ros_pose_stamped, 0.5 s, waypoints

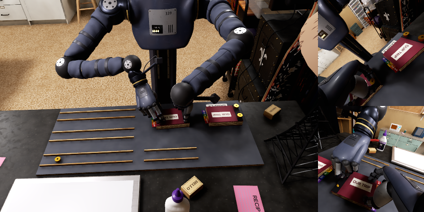R 485 -28 813, 1 43 -90, 100 5 3, 47, tips 15 16 124, 24 78 125, 6 78 125, -10 40 66, -21 39 59. L 507 72 817, 0 0 -100, 99 -14 0, 15, tips 13 -31 124, 24 -63 125, 6 -61 125, -10 -43 56, -22 -41 50. Base. Camera 1180 -26 1491, -74 -1 -68, 2 100 -4
right_pose: {position: {x: 0.4851, y: -0.0276, z: 0.8129}, orientation: {x: -0.671, y: -0.709, z: -0.162, w: 0.147}}
right_gripper: {position: 0.0473}
right_thumb: {thumb_x: 0.0151, thumb_y: 0.0158, thumb_z: 0.1244}
right_index: {index_x: 0.0239, index_y: 0.0781, index_z: 0.1254}
right_middle: {middle_x: 0.0063, middle_y: 0.0781, middle_z: 0.1252}
right_ring: {ring_x: -0.0097, ring_y: 0.0402, ring_z: 0.0658}
right_little: {little_x: -0.0214, little_y: 0.0389, little_z: 0.0594}
left_pose: {position: {x: 0.5075, y: 0.0716, z: 0.8165}, orientation: {x: 0.755, y: 0.655, z: 0.002, w: 0.001}}
left_gripper: {position: 0.0155}
left_thumb: {thumb_x: 0.0135, thumb_y: -0.0314, thumb_z: 0.1238}
left_index: {index_x: 0.0238, index_y: -0.0629, index_z: 0.1253}
left_middle: {middle_x: 0.0059, middle_y: -0.0608, middle_z: 0.1247}
left_ring: {ring_x: -0.0098, ring_y: -0.0428, ring_z: 0.0556}
left_little: {little_x: -0.0217, little_y: -0.0414, little_z: 0.0504}
base: {forward: 0.0000, left: 0.0000, turn_left: 0.000}

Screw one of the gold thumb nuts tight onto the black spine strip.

right_pose: {position: {x: 0.4844, y: -0.0284, z: 0.8023}, orientation: {x: -0.675, y: -0.706, z: -0.149, w: 0.154}}
right_gripper: {position: 0.0490}
right_thumb: {thumb_x: 0.0149, thumb_y: 0.0168, thumb_z: 0.1244}
right_index: {index_x: 0.0238, index_y: 0.0779, index_z: 0.1250}
right_middle: {middle_x: 0.0043, middle_y: 0.0820, middle_z: 0.1277}
right_ring: {ring_x: -0.0098, ring_y: 0.0403, ring_z: 0.0660}
right_little: {little_x: -0.0207, little_y: 0.0388, little_z: 0.0594}
left_pose: {position: {x: 0.5092, y: 0.0728, z: 0.8164}, orientation: {x: 0.303, y: 0.953, z: 0.002, w: 0.002}}
left_gripper: {position: 0.0183}
left_thumb: {thumb_x: 0.0141, thumb_y: -0.0306, thumb_z: 0.1238}
left_index: {index_x: 0.0234, index_y: -0.0646, index_z: 0.1252}
left_middle: {middle_x: 0.0059, middle_y: -0.0623, middle_z: 0.1236}
left_ring: {ring_x: -0.0102, ring_y: -0.0426, ring_z: 0.0558}
left_little: {little_x: -0.0213, little_y: -0.0415, little_z: 0.0505}
